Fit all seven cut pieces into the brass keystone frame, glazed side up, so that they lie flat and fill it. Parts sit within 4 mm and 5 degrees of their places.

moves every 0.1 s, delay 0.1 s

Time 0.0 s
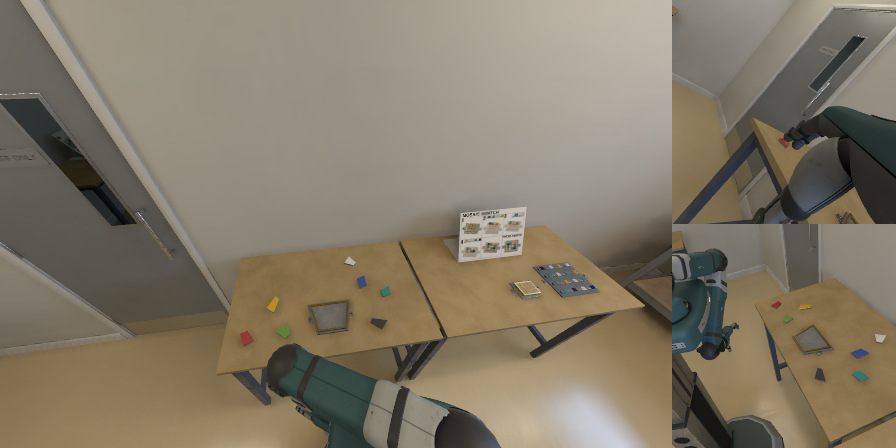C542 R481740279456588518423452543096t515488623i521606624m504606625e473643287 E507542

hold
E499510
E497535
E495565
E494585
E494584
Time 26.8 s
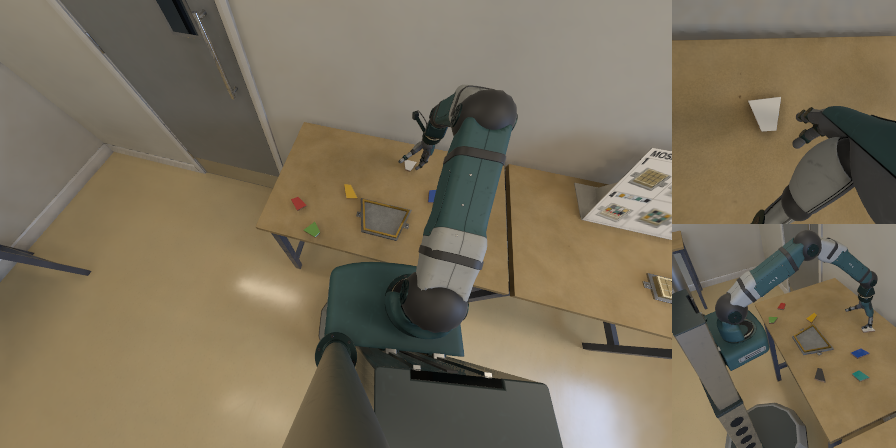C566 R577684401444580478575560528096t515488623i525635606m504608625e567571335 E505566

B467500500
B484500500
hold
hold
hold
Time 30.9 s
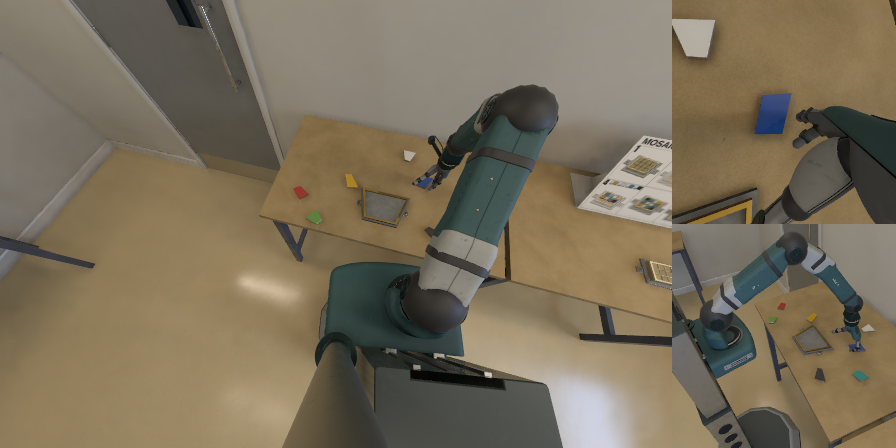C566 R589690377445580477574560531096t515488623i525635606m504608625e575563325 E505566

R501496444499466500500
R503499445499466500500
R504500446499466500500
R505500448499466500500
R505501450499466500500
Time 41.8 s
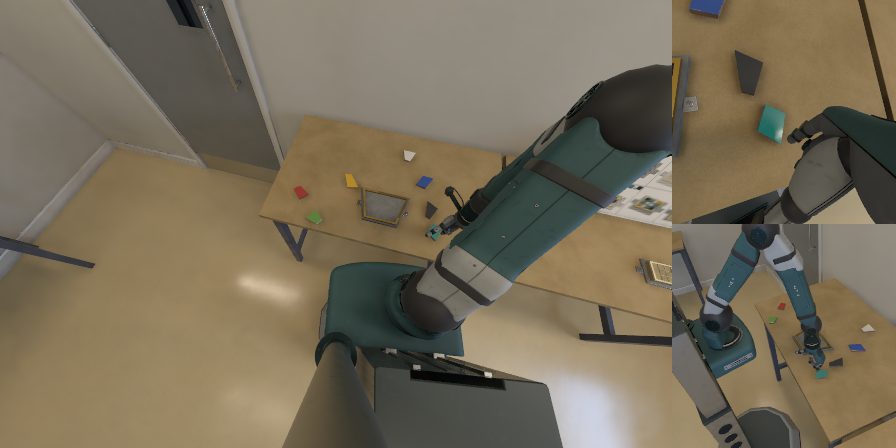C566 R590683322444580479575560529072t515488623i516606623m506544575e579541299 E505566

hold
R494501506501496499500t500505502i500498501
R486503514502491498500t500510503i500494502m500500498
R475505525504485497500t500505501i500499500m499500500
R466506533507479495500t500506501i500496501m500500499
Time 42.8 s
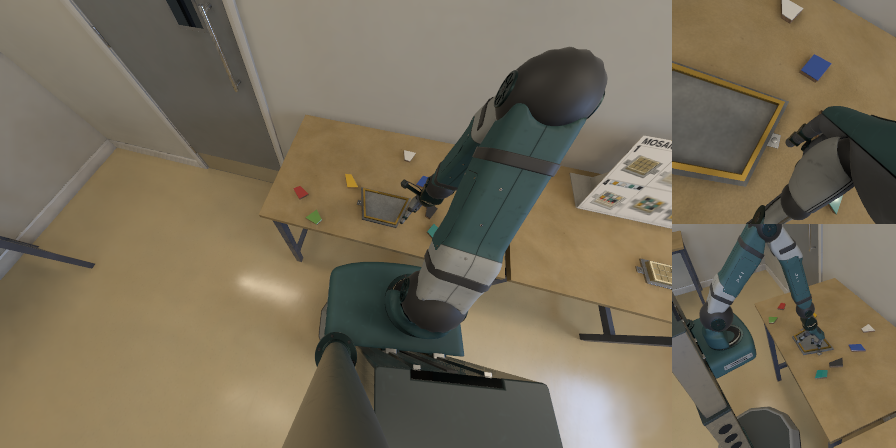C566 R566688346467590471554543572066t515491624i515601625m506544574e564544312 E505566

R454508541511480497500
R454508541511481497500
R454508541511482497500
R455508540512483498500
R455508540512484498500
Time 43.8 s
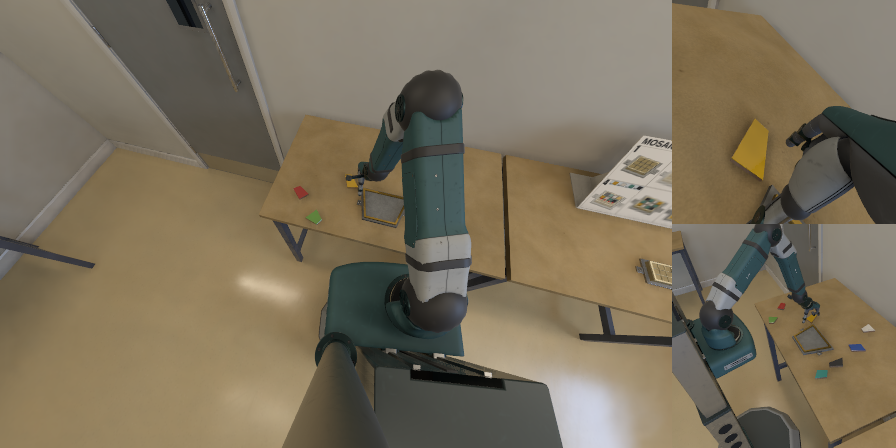C566 R524697389490599494502506600067t515491624i515602625m506544574e538561330 E505566

R480503518506495500500
R490501509
R497501503501499500500
hold
hold
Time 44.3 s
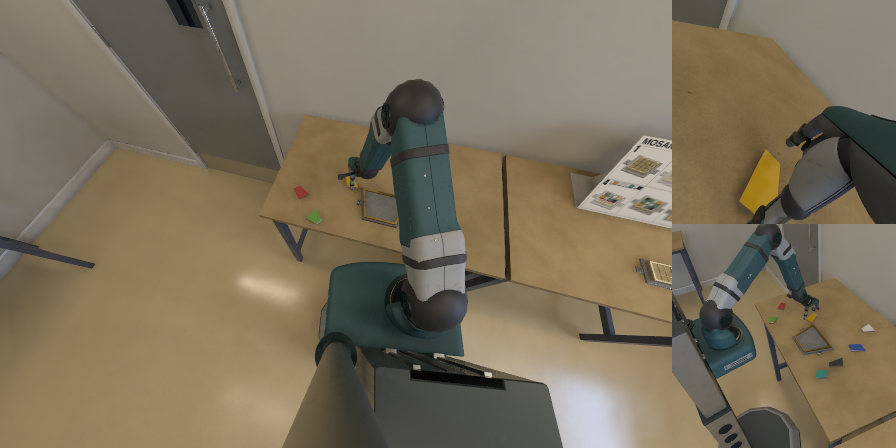C566 R517699396491600500495499600067t515491624i515602625m506544574e533566332 E505566

hold
R500503500t500506500i500496500
R500506500
R500511500t500505500i500495500
R500514500t500504500i500495500
R500513500t500506500i500494500
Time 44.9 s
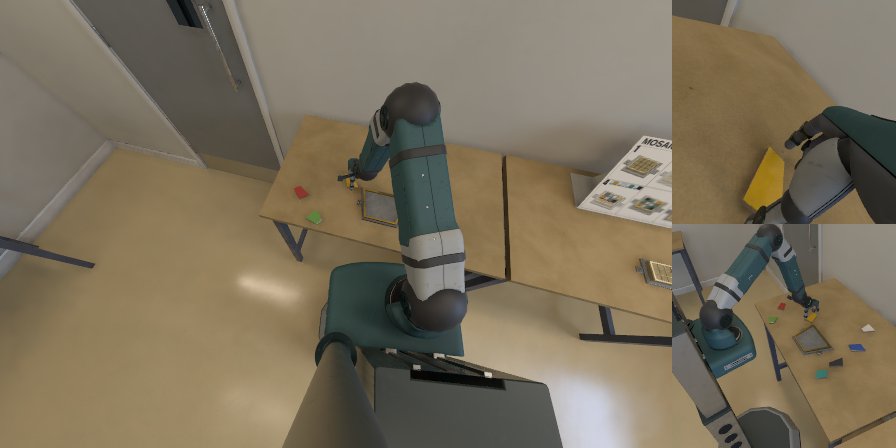C566 R517702396491600501495499600058t515497624i515596625m506544574e533568333 E505566

R500509500i500495500
Rt500505500i500495500
Rt500505500i500495500
Rt500505500i500495500
Rt500505500i500495500
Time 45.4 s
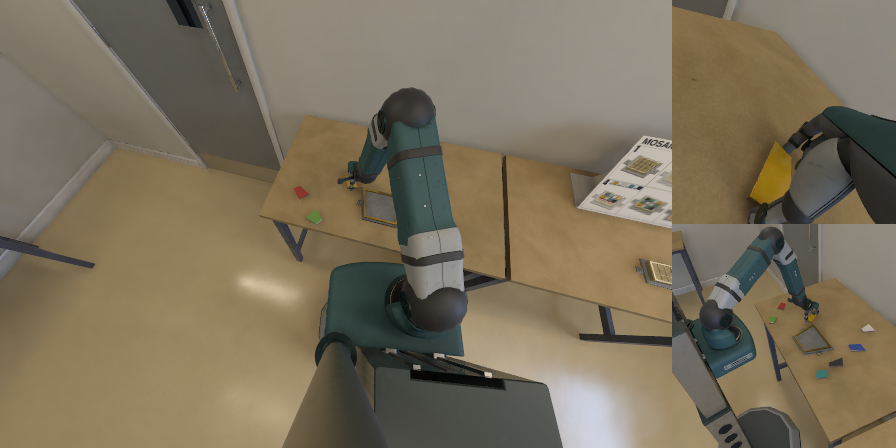C566 R517705396491600501495499600047t515504624i515588625m506544574e532572335 E505566

Rt500501500i500498500
Rt500505500i501494500m500500499
Rt500509500i501490500m500500497
Rt500511500i501489500
Rt500513500i500488500m500500497
R500497500t501513500m500500497
R501493500m500500497
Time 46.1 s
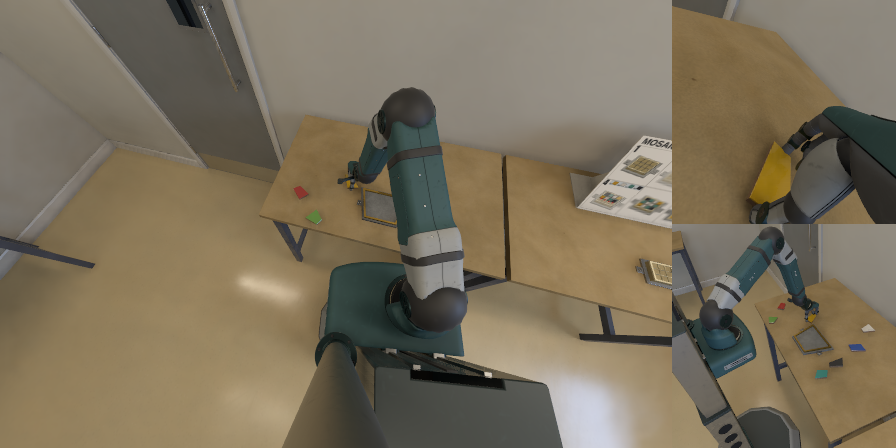C566 R517705396491600501495499600044t515506624i515586625m506544571e532572335 E505566

R502488498m500500497
R505485494500501500500
R513484484500503500500t501512500i501488500m500500497
R522486475500504500500
R528491468500505500500
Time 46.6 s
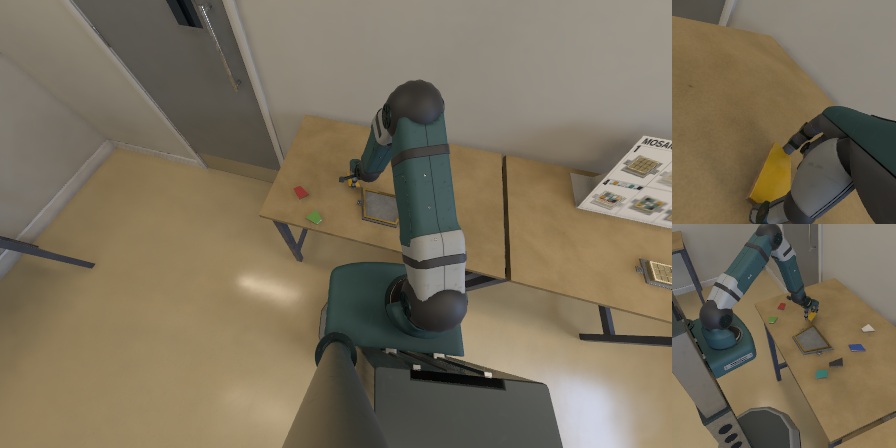C566 R519699392491600501497499600044t515506624i514586625m506544567e534565332 E505566

R530496464500506500500m500500497
R529501466500506500500
R526504470500505500500
R520504478499504500500m500501499
R513503486
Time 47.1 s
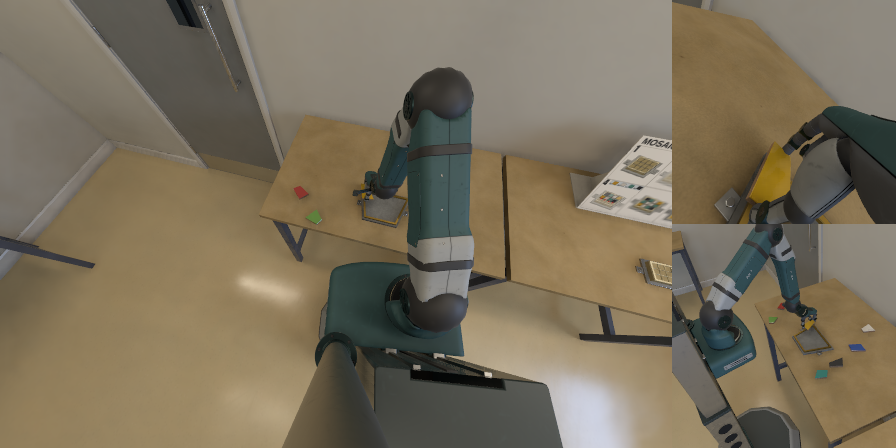C566 R533698376490599503507498600044t515506624i515586625m506544563e541560329 E505566

R506502493500501500500
R503501498
hold
hold
hold
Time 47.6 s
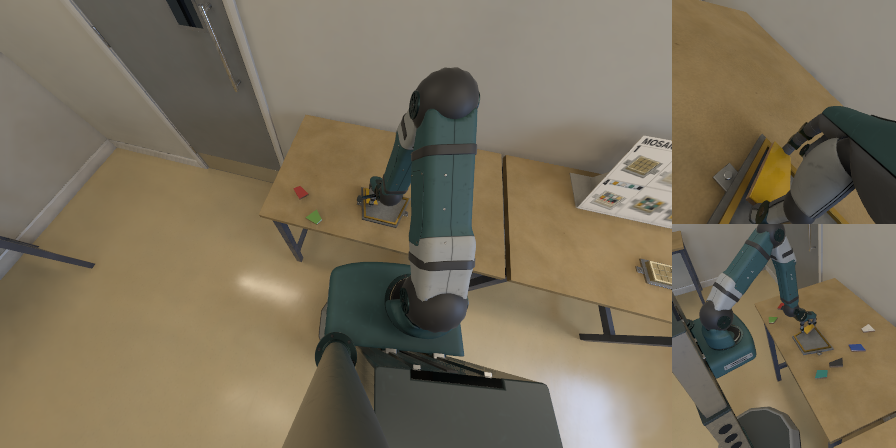C566 R537699372491600503509498600044t515506624i515586625m506545563e543560329 E505566

R500500501
R500501502
R501503502501499499500
R501504501502499499500
R500504500503500500500
R500503499
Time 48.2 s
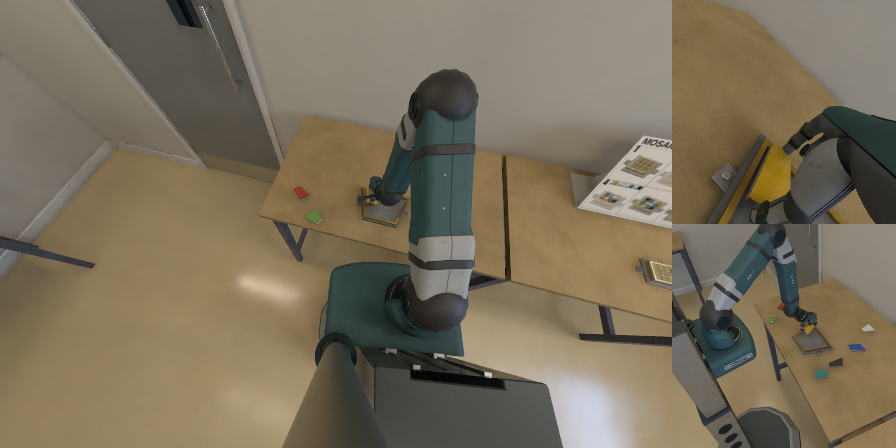C566 R537700372491600504508497600044t515506624i515586625m506545563e543561330 E505566

R500503499502500500500
R500504499502500500500
R500504500502500500500
hold
R499501501
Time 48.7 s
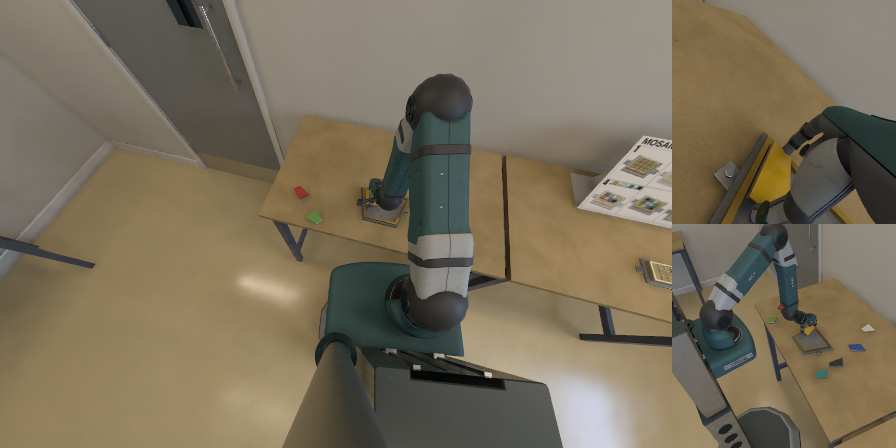C566 R537702372491599508508493599044t515506624i515586625m506545563e543564332 E505566

hold
hold
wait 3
Rt500506500i501494500
Rt500501500i500500501
Rt500498500i500502500
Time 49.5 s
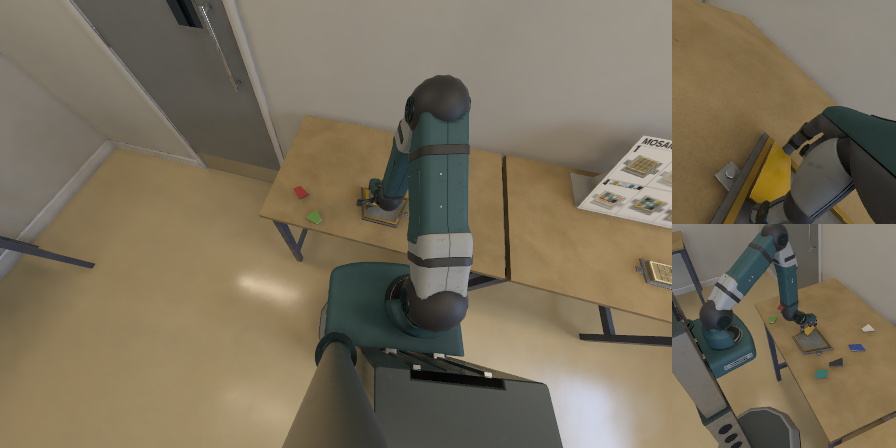C566 R537702373491599508508493599045t515506624i515587625m506545563e543564332 E505566

Rt500496500i500504500
Rt500493500i500507499m500499503
Ri500507500m500500506
Rt500496500m500500506
Rm500500506
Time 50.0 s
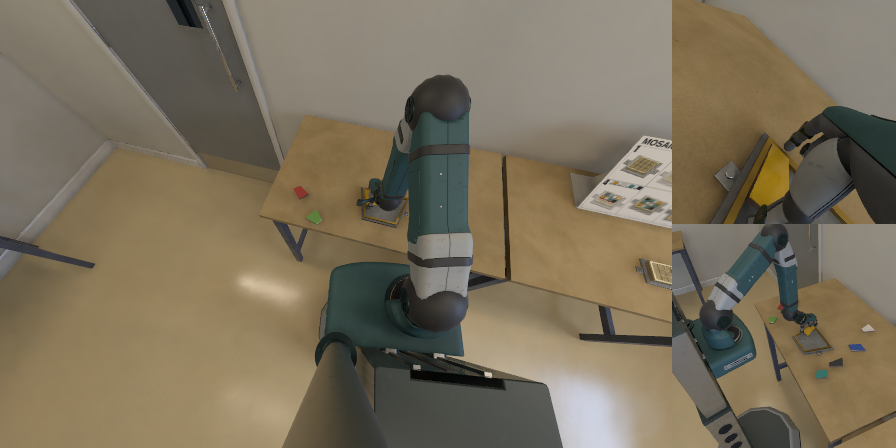C566 R537702373491599508508493599055t515499624i515595625m506544567e543564332 E505566

Rm500500505
Rm500499505
R500498500
R501495500
R506491498500502500500
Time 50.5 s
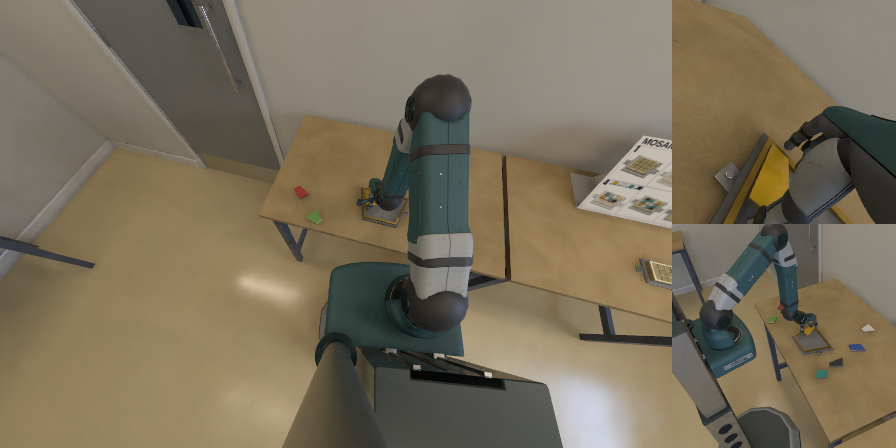C566 R537702373491599508508493599056t515498624i515596626m506543574e543564332 E505566

R515488496499504500500
R528489493499506499500
R543492490499509499500
R552496488498512499500
R557499486498513499500
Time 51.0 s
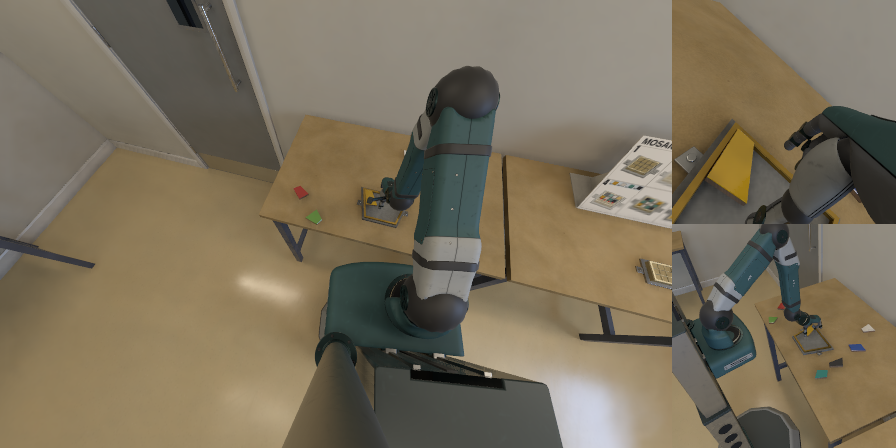C566 R548697370492599508517494598056t515498624i515596626m506543574e550559329 E505566

R558500486498513498500
R559500486498513498500
R559500486498513498500
R558501486498513499500
R554502487498512499500
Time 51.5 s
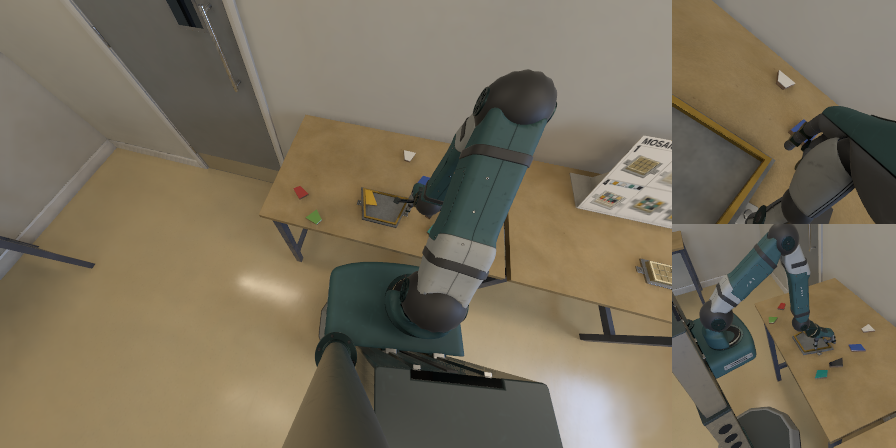C566 R579697362496600505542497591056t515498624i515596626m506543574e568558324 E505566

R550504488498511499500
R541505490498508499500
R528504492499506499500
R516502495
hold
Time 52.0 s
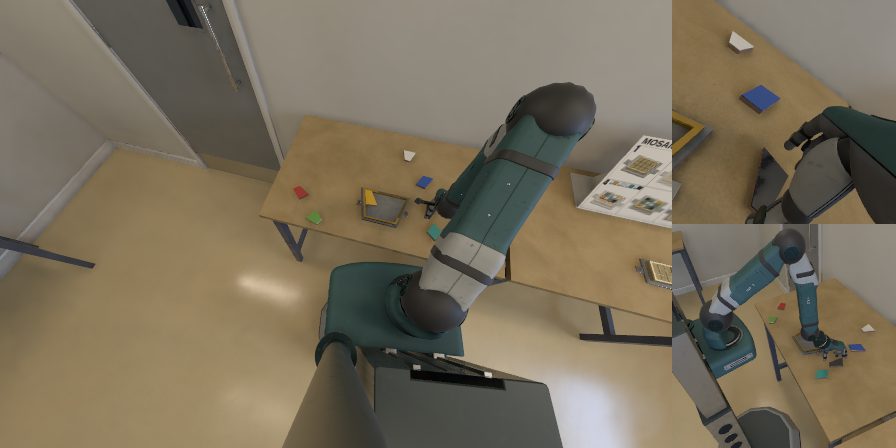C566 R598698357498600503555499584056t515498624i515596626m506543574e580559319 E505566

hold
hold
hold
R501503499t500505500i501496500
R501507499
R500512500
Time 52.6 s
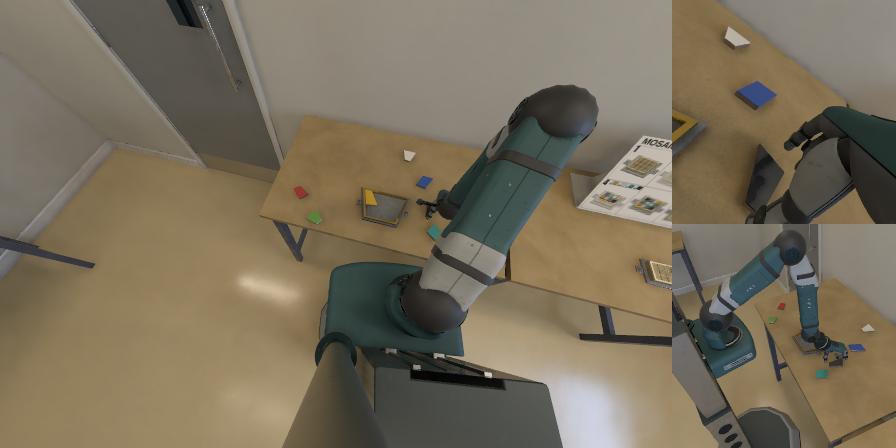C566 R600699357498600503556498583055t515499625i515595626m506543574e582560319 E505566

R500515500500501501500t500504500i500496500
R500513500t500504500i500496500
R500508500500500500500t500504500
R500504500t500504500i500496500
Rt500504500i500496500
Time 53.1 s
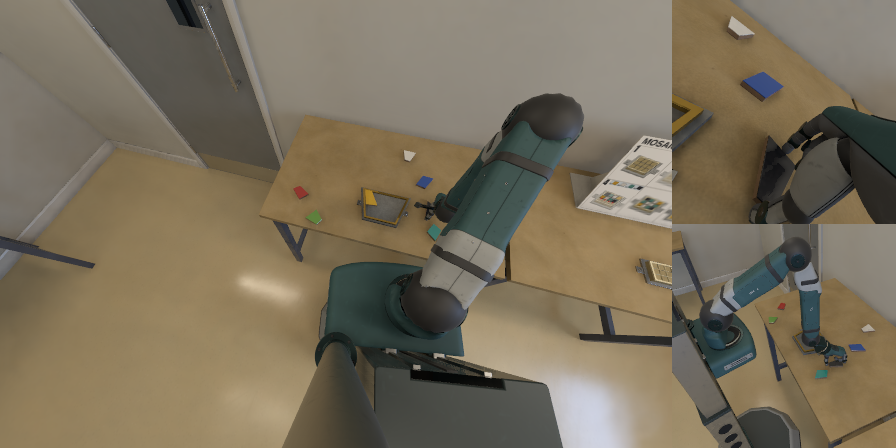C566 R600705357498600503556499583044t515507625i516588626m506543574e584565322 E505566

Rt500504500
Ri500502500
Rt500502500i500497500
Rt500506500i500493500m500500498
Rt500509500i500488500m500500497
hold
R500499500t500510499i501489499m500500497
R500497500t500511499m500500497
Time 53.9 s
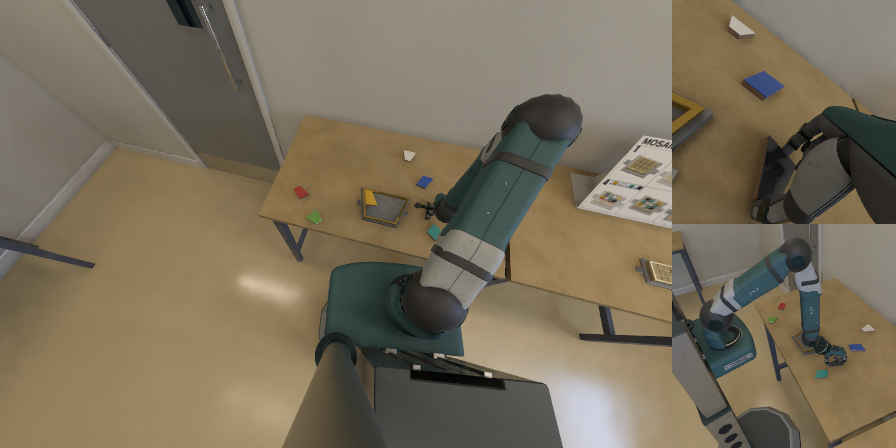C566 R600705357498600503556499583040t515509625i515585626m506543572e584566322 E505566

R500493500m500500497
R497488501500499500500m500500497
R492484502500498500500
R479484505500494500500m500500497
R467486508500491500500
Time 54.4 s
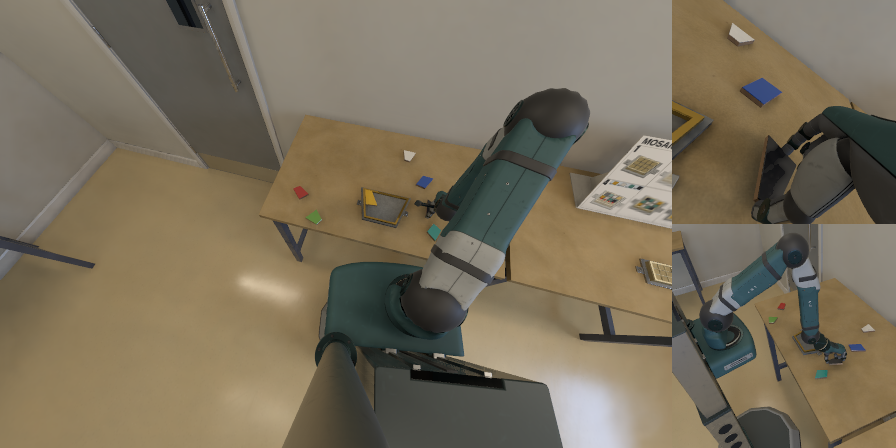C566 R598701357498600503555499584039t515510624i516584625m506543567e581561320 E505566

R456491510500488500500m500500497
R450495512500486499500
R447498513500485499500
R445499514500484500500t501510500i500490500m500501499
R445500513500485500500
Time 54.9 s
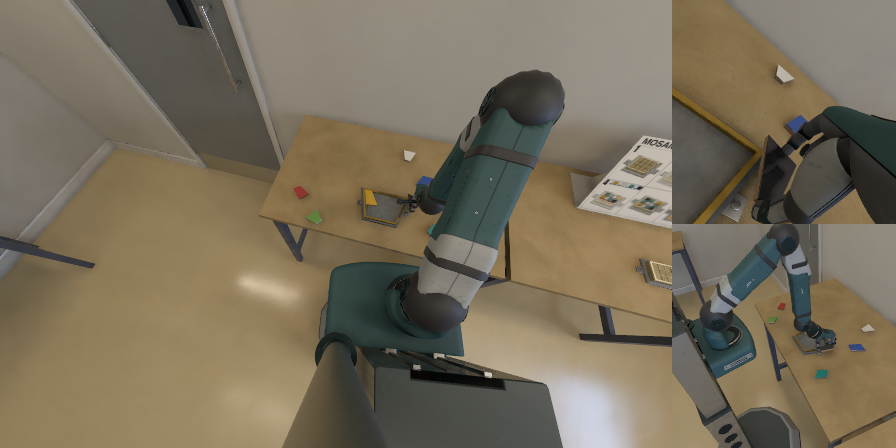C566 R577697362499600502535498594039t515510624i516584625m506543564e568557323 E505566

R447501513500485500500
R452503511500487500500
R458505510500489500500
R469504508500492500500
R479503505500495500500
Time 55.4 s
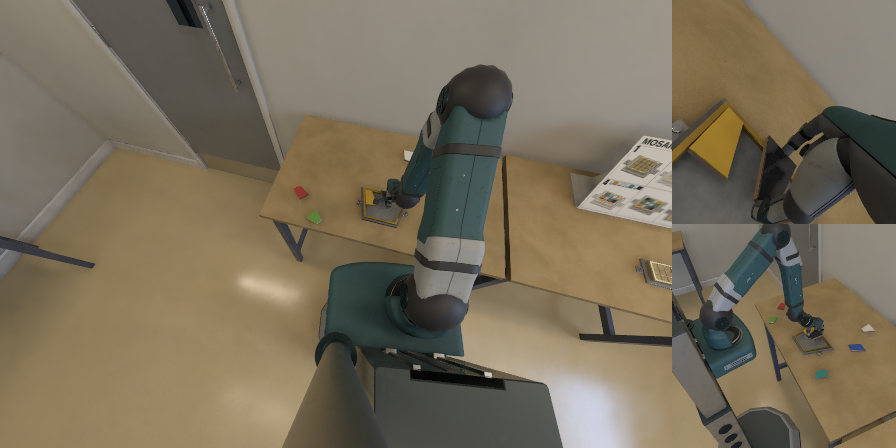C566 R552698368499600502511498599040t515509625i515584625m506544563e552558328 E505566

R489502502
hold
R499499500500500500500
hold
hold
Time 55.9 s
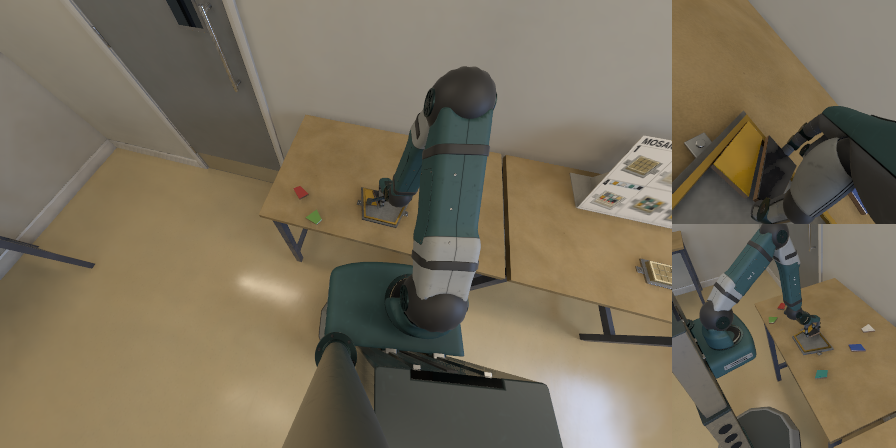C566 R547699370499600502506498600040t515509625i515584625m506544563e549559329 E505566

hold
R500501500
R500502500501502501500
R500502501502503503500
R500503501502503502500
R500503500503501501500
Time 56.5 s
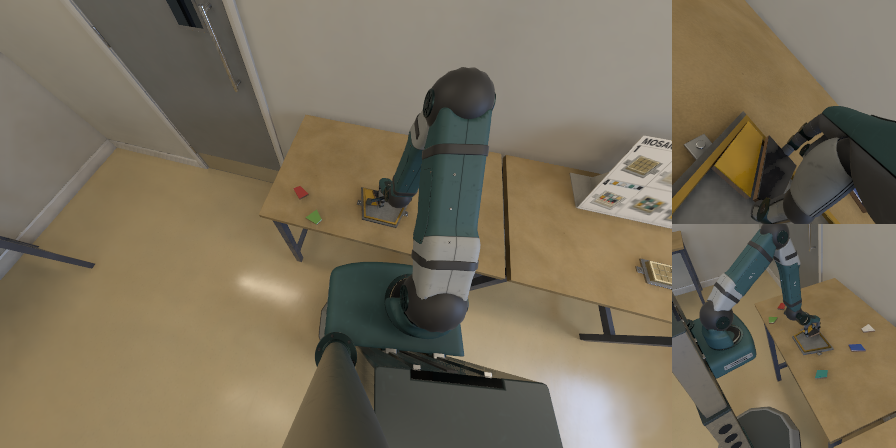C566 R547699370498600502508498600040t515509625i515584625m506544563e549560329 E505566

R500504499503500500500
R500504499502500500500
R500504500502500500500
R500503500502500500500
R500502500
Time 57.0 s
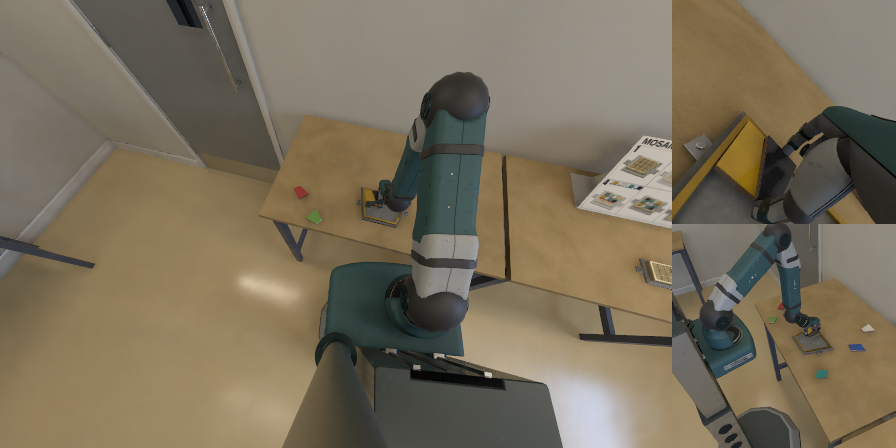C566 R547701370497600507510494599040t515509625i515584625m506544563e549563331 E505566

R499502500
R499501501
hold
hold
hold
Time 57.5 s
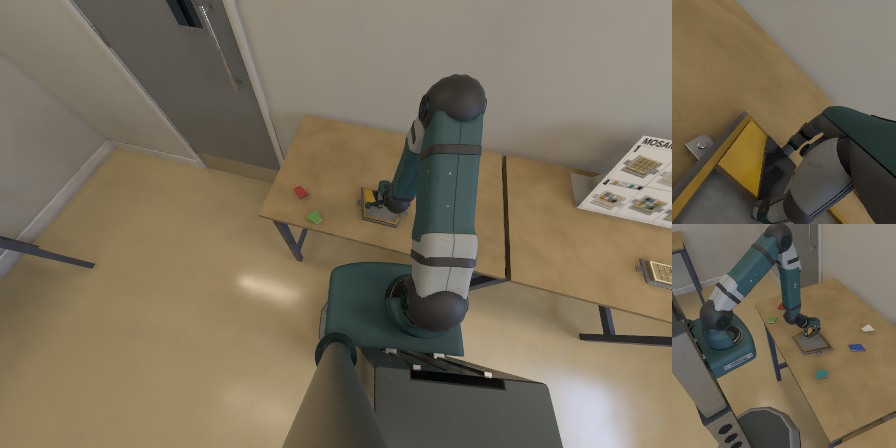C566 R547702370497600508510492599040t515509625i515584625m506544563e549564332 E505566

hold
R502499499501502501500
R503499499501504503500
hold
hold
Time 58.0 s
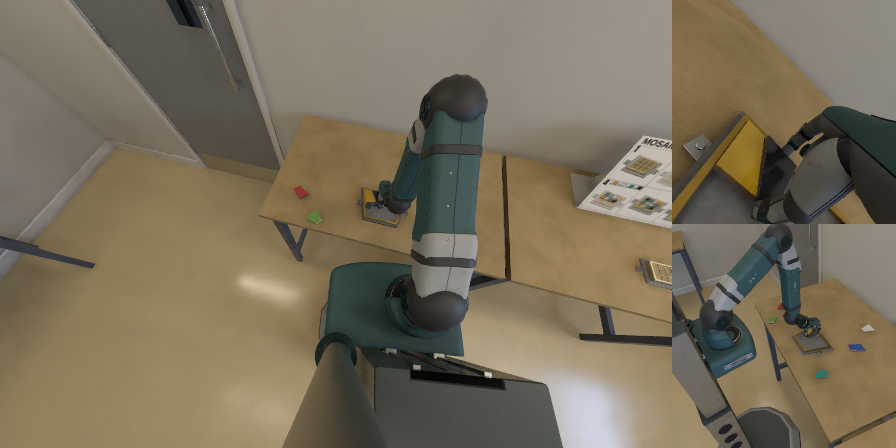C566 R547702370495599509513492599040t515509625i515584625m506544563e549564332 E505566

hold
hold
hold
R501496500
R501493500
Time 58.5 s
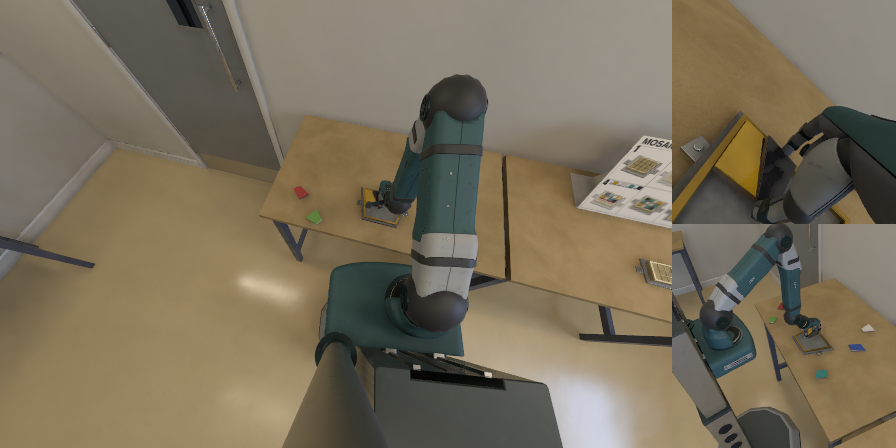C566 R547702370495599509514492599040t515509625i515584625m506544563e549564332 E505566

R500492500
R500493499
hold
hold
R500500500
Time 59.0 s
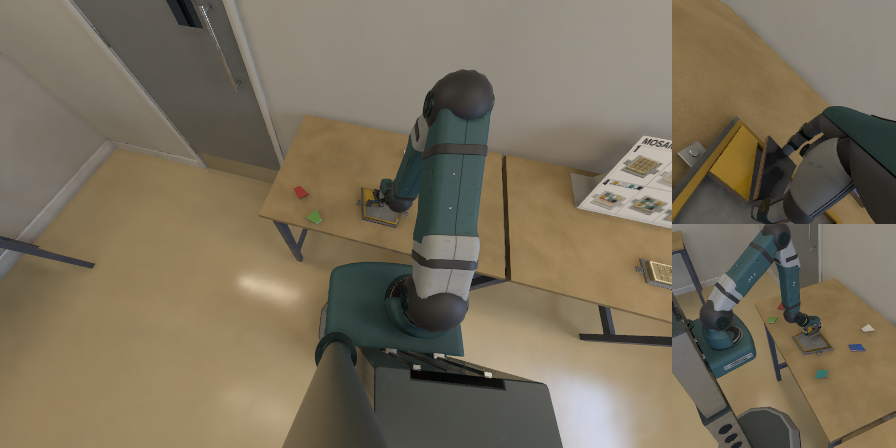C566 R547699370495599509514492599040t515509625i515584625m506544563e549561330 E505566

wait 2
R500500500498499500500
R499502500495498498500
R499503501496497498500
R499503500
R500503499501499500500
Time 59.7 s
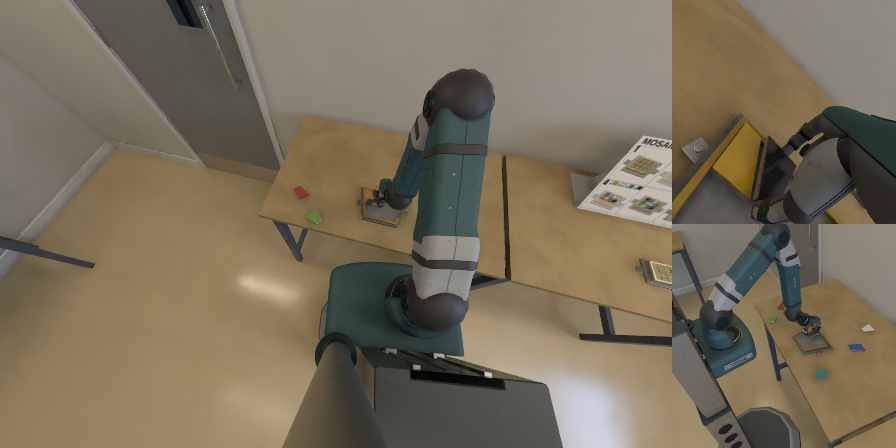C566 R547700370496600504511496599040t515509625i515584625m506544563e549561330 E505566

R500503499503500500500
R500504499503500500500
R500504500502500500500
R500503500
R499502501501500500500
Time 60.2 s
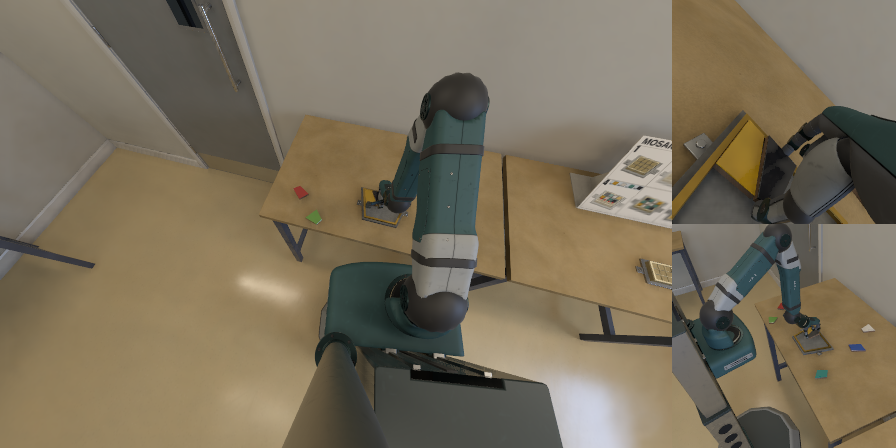C566 R547702370497600508510493599040t515509625i515584626m506544563e549563331 E505566

hold
hold
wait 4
R502499500
R503499500500501500500
hold
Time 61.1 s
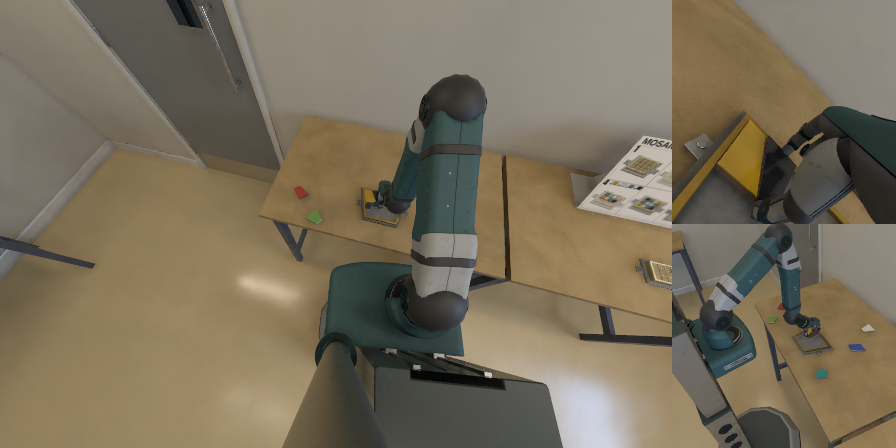C566 R547702370497600509510492599040t515509625i515584625m506544563e549564332 E505566

hold
hold
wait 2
Rt500505500i501495500
Rt500499500i500499500
Rt500498500i500502500
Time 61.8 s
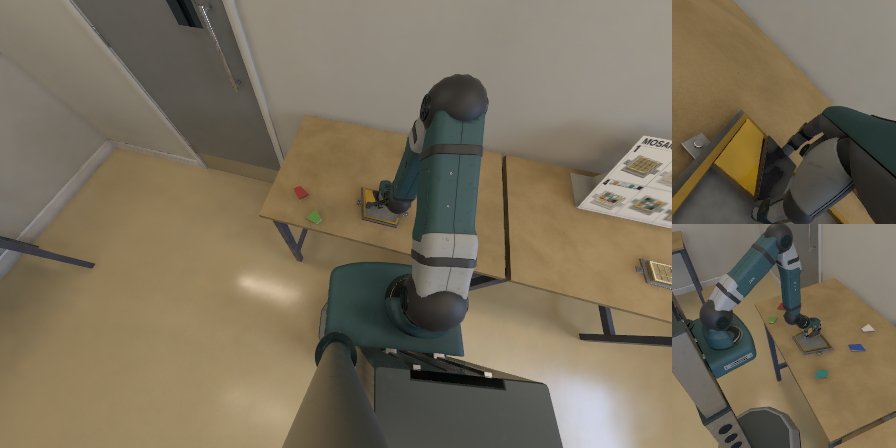C566 R547702370496600509511492599040t515509625i515584626m506544563e550564332 E505566

Rt500496500i500504500
Rt500494500i500508500m500499503
Rt500494500m500500506
Ri500504500m500500506
Rm500500506
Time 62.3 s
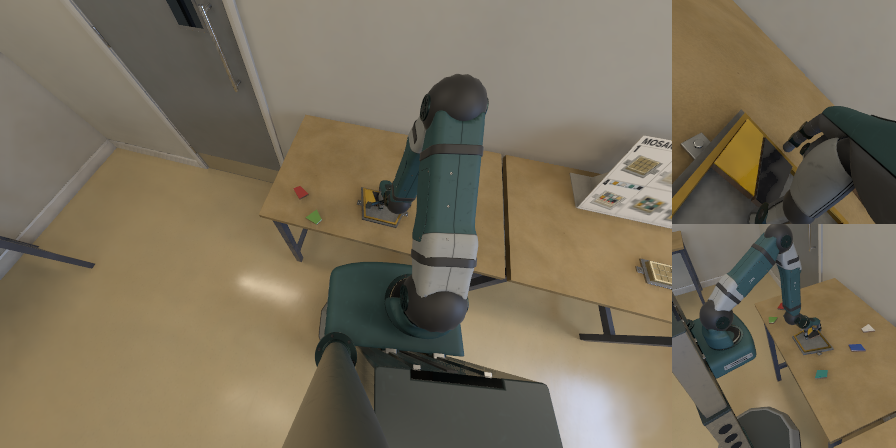C566 R547702370496600509511492599050t515503625i515592626m506544566e550564332 E505566

Rm500500505
Rm500500504
R500498500
R499494500
R491491501500498500500m500500501
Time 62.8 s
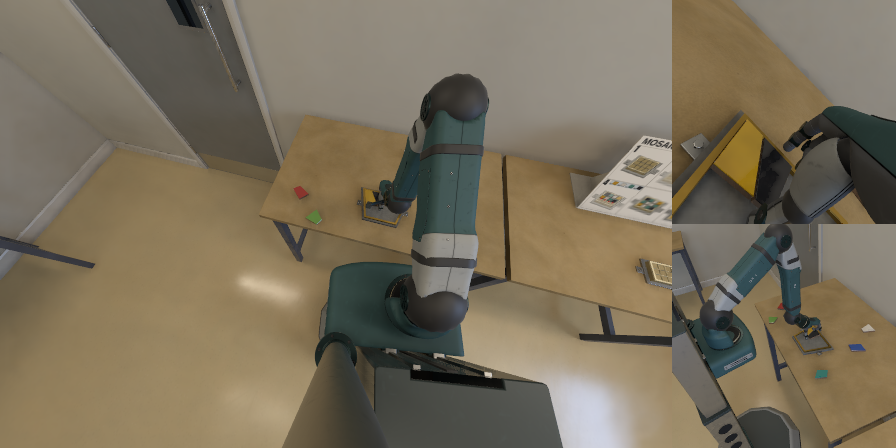C566 R547701370496600509511492599052t515501625i515593626m506544574e549564332 E505566

R478488502499494500500
R462489505499491500500
R448493507499488501500
R439497508499486501500
R437499508498485500500
